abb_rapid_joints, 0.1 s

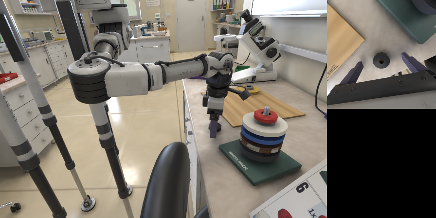R joints 112 80 -97 119 78 -89 -132, 503 -328 782, 0 0 -100, -64 -77 0, 110. Torso joints 606. Base. Camera 176 -765 1140, 26 84 -47, 94 -34 -8
MoveAbsJ [111.7,80.4,-97.1,118.9,78.0,-88.5,-132.0], vmax, fine, tool0;
g_MoveTo 109.6;
Set_torso [605.8];
Set_base [0.0,0.0,0.0];

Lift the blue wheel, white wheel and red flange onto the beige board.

MoveAbsJ [111.6,83.1,-93.7,119.9,81.9,-90.2,-131.5], vmax, fine, tool0;
g_MoveTo 110.0;
Set_torso [607.0];
